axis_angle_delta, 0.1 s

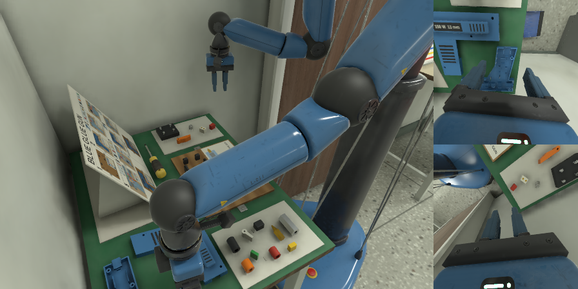R 306 -335 956, 0 0 -100, 96 -27 0, 27. L 623 277 891, 0 0 -100, 5 100 0, 81. Base. Camera 660 542 1432, -28 -73 -62, -93 37 -1

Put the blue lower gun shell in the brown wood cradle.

right position: 0.0 0.0 -1.8; rotation: 0.37 0.64 0.68 0.1
left position: 0.0 0.0 -1.7
base: 0.0 0.0 0.0
